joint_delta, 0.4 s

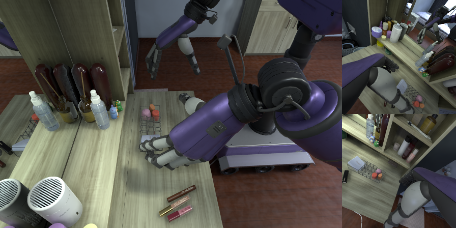R joints 88 1 -89 91 54 -89 96, 699 180 134, -13 10 -99, 99 -7 -14, 168, tips 26 -19 216, 37 182 218, 7 183 219, -22 184 213, -49 181 180. L joints 15 45 11 118 51 -83 89, 755 533 192, 39 -68 -62, -61 -69 39, 168, tips 26 19 216, 37 -183 218, 7 -183 219, -22 -184 213, -49 -181 180. Torso joints 412. Camera 775 943 659, -6 -69 -72, -100 6 2

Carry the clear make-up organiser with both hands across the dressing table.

R470467491440479541506500 L495419510494438514640500 T499
